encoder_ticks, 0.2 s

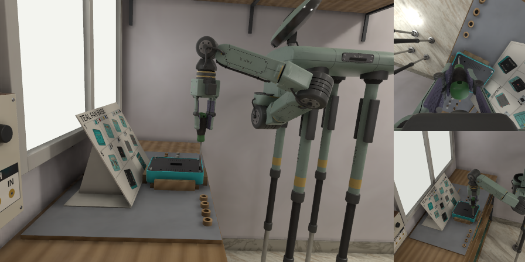R joints -101 109 65 109 63 106 49, 532 273 1004, 0 1 -100, 91 42 1, 31. Torso joints 586. Base. Camera 600 1152 1144, -5 -98 -19, -100 4 6
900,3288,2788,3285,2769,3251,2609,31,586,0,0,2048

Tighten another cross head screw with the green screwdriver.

902,3278,2789,3292,2782,3252,2928,23,586,0,0,2048
